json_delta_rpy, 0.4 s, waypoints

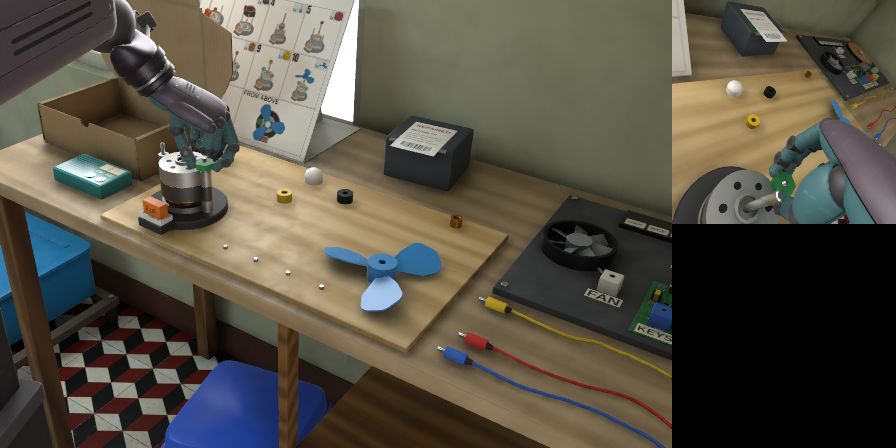R 460 -41 106, 9 3 -100, 21 -98 -2, 15, tips 9 30 123, 24 55 124, 8 64 126, -10 41 57, -22 41 51. Base. Camera -455 -411 583, 84 16 -51, 20 -98 3

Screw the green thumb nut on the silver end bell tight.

{"arm": {"position": {"x": -2.1, "y": -0.2, "z": 0.0}, "rotation": {"roll": -0.1, "pitch": 0.2, "yaw": -0.4}, "grip": 0.02, "thumb": {"thumb_x": 3.7, "thumb_y": 4.1, "thumb_z": -1.2}, "index": {"index_x": -0.6, "index_y": -0.9, "index_z": -0.8}, "middle": {"middle_x": -1.1, "middle_y": -3.8, "middle_z": -1.6}, "ring": {"ring_x": -0.5, "ring_y": 1.1, "ring_z": -0.6}, "little": {"little_x": 0.5, "little_y": -0.4, "little_z": 0.4}}, "base": {"forward": 0.1, "left": 0.1, "turn_left": 0.0}}
